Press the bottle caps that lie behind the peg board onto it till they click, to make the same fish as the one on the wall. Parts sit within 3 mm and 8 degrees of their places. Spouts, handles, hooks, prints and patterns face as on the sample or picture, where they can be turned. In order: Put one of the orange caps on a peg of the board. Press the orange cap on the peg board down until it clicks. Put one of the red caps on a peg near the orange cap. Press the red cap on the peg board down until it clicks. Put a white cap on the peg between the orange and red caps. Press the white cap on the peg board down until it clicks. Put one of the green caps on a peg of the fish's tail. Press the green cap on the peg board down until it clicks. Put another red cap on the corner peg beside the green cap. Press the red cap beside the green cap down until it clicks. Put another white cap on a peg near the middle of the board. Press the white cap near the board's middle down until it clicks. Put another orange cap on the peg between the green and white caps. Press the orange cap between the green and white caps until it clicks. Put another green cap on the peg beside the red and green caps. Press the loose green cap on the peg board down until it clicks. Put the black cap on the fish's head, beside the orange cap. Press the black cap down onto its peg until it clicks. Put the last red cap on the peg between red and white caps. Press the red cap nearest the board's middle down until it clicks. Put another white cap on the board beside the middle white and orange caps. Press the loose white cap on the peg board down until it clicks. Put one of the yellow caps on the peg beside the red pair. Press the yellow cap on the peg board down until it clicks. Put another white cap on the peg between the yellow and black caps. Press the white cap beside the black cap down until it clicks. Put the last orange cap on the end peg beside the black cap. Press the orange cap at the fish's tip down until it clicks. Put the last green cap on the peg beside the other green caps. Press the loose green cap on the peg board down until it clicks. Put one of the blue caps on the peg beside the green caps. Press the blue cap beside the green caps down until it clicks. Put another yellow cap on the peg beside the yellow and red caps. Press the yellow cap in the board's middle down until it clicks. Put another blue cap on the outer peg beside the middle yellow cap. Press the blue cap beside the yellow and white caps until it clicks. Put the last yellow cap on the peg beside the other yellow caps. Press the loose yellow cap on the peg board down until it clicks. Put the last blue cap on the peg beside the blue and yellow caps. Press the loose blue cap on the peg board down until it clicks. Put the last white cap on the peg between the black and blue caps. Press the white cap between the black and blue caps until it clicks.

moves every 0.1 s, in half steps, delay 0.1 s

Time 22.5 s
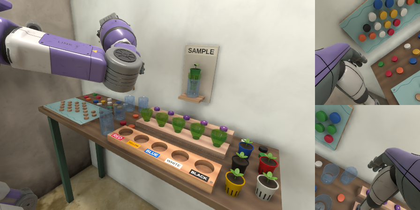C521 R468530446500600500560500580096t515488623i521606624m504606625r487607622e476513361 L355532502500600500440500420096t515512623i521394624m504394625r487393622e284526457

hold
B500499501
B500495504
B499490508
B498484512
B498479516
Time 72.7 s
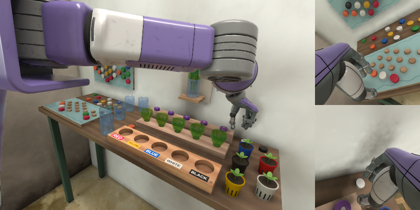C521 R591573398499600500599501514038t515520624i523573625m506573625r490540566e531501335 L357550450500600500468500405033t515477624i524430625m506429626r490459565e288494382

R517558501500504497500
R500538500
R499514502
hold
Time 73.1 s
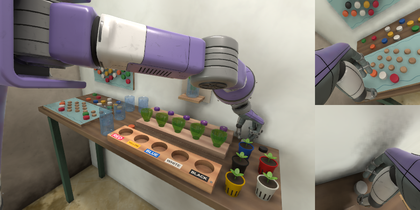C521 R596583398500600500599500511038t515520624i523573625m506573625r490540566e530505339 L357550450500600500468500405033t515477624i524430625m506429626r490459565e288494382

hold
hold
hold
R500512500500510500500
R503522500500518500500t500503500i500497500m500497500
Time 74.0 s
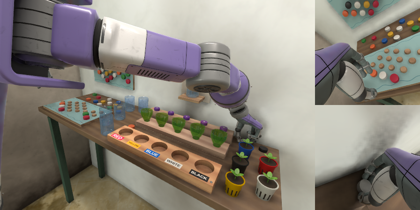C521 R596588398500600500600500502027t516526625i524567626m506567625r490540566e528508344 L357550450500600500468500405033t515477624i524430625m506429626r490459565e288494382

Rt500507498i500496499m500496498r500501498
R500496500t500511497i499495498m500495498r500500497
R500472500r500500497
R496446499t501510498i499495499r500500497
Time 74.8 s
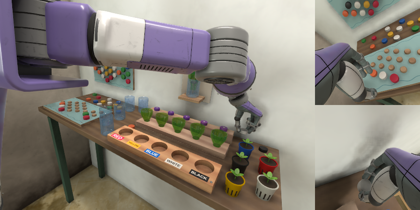C521 R585569398501600500600499510024t515528624i523567625m506566625r490541559e532499330 L357550450500600500468500405033t515477624i524430625m506429626r490459565e288494382

R401462505500476503500r500501497
R396468511500472503500
R398474515499470502500
R394476520499468502500r500501499
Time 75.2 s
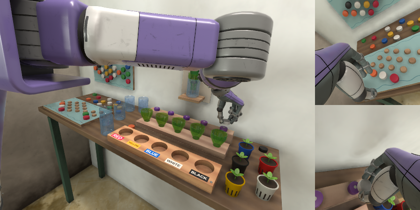C521 R566563399501600500596499527024t515528624i523567625m506566625r490542557e532496319 L357550450500600500468500405033t515477624i524430625m506429626r490459565e288494382

R393480522499468502500
R395486521499468502500
R394488526499466502500
R394490528500466503500e502494513
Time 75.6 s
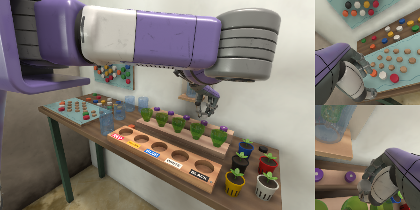C521 R541559405501600500585499552024t515528624i523567625m506566625r490543556e531496318 L357550450500600500468500405033t515477624i524430625m506429626r490459565e288494382

R397492528500466503500e502494520
R399494530499466502500e502496528
R396496530499466502500
R395498531500466500500
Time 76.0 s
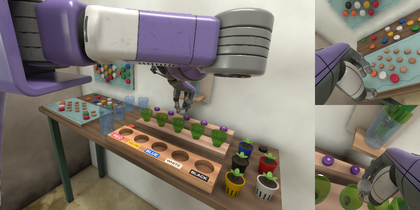C521 R522558410500600500572500569024t515528624i523567625m506566625r490543556e532495324 L357550450500600500468500405033t515477624i524430625m506429626r490459565e288494382

R396500533500466500500
R401500534500468503500
R401502534500468503500e494498563
R396502535500466500500e490496573
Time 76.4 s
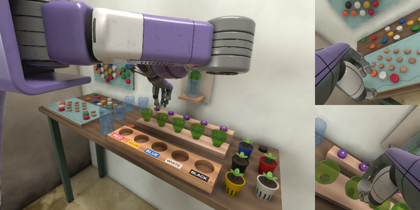C521 R500558417500600500553500585024t515528624i523567625m506566625r490543556e531496336 L357550450500600500468500405033t515477624i524430625m506429626r490459565e288494382

R398504537500466500500
R401506536500468500500
R401506536500468500500
R398506540502468501500
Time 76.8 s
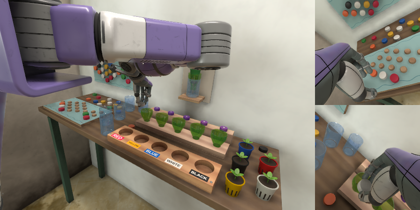C521 R478559425501600500531500595024t515528624i523567625m506566625r490543556e527497353 L357550450500600500468500405033t515477624i524430625m506429626r490459565e288494382

R401508539500470503500e465502578
R401510539499470502500
R400510541500468500500
R403512541502470501500
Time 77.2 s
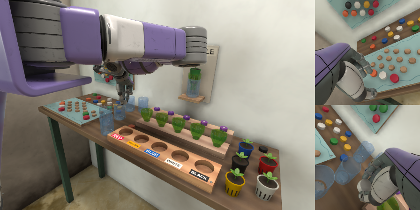C521 R457561434500600499509500600024t515528624i523567625m506566625r490543556e518498370 L357550450500600500468500405033t515477624i524430625m506429626r490459565e288494382

R403512541502470501500
R400512541502472501500
R403514541500472500500
R401518542500472500500
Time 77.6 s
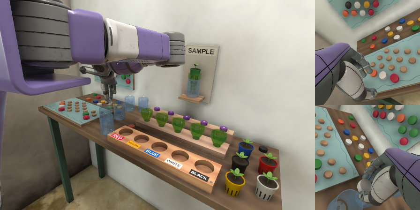C521 R435564442500600500487500599024t515528624i523567625m506566625r490543556e505501384 L357550450500600500468500405033t515477624i524430625m506429626r490459565e288494382

R405520540502474501500e429508553
R401522539502474501500
R402524538502476501500
R404530536500478500500
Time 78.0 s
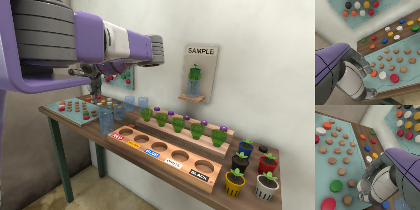C521 R412569452500600500467500594024t515528624i523567625m506566625r490543556e489503395 L357550450500600500468500405033t515477624i524430625m506429626r490459565e288494382

R406536530500480500500
R411538524502484501500
R426538513502488501500
R445534506503492500500e451534505
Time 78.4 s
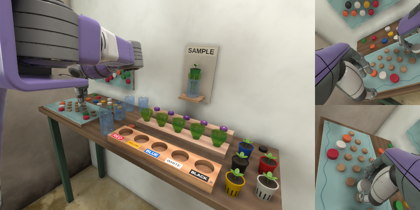C521 R396576456500600499457501590024t515528624i523567625m506566625r490543556e472508400 L357550450500600500468500405033t515477624i524430625m506429626r490459565e288494382

R470522501e474528499
hold
R502500501
hold
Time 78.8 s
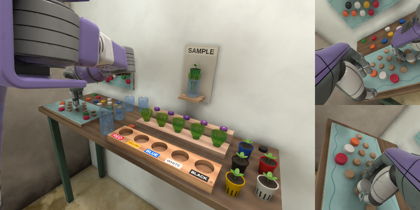C521 R392579456500600500456500590024t515528624i523567625m506566625r490543556e468512400 L357550450500600500468500405033t515477624i524430625m506429626r490459565e288494382

R500502500
R501510498
R501518498t501507499i500496499m500496499e502522494
R503522500t500502500i500499500m500499500e501530493
R503520500t500499500i500501500m500501500e499528492
